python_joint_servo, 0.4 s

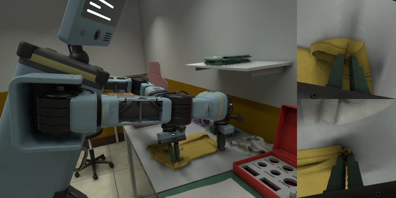R joints 107 0 -96 31 91 -78 33, 662 -84 15, 0 2 -100, -2 -100 -2, 6. L joints 110 8 -103 94 82 -59 -2, 431 -93 23, -1 -31 -95, -100 0 1, 11. Torso joints 396. Base. Camera 156 -748 466, 26 94 -24, 95 -29 -10
right.servo_j([1.876, -0.001, -1.675, 0.549, 1.583, -1.360, 0.581])
right.gripper.move(0.006)
left.servo_j([1.921, 0.135, -1.800, 1.649, 1.433, -1.026, -0.033])
left.gripper.move(0.011)
torso.move(0.396)
base.move(0.000, 0.000, 0.000)

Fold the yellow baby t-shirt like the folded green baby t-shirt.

right.servo_j([1.871, -0.025, -1.674, 0.516, 1.581, -1.360, 0.571])
left.servo_j([1.919, 0.133, -1.798, 1.639, 1.436, -1.026, -0.043])
left.gripper.move(0.000)
